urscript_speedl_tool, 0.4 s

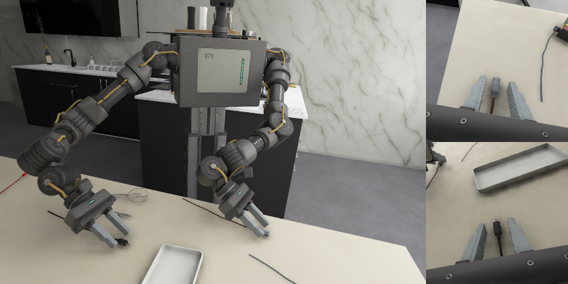R -214 453 474, 77 56 -30, -37 0 -93, 36. L 156 453 529, 71 57 -41, -49 0 -87, 36. Base. Camera 476, 2 37 93, 100 -5 0

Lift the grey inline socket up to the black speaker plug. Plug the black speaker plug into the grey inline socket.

speedl(in_tool([-0.011, 0.000, 0.013, 0.01, 0.00, 0.00]), a=5) # right
rq_move(171) # right
speedl(in_tool([-0.011, -0.002, 0.012, 0.02, 0.00, -0.01]), a=5) # left
rq_move(172) # left
set_base([0.000, 0.000, 0.000])
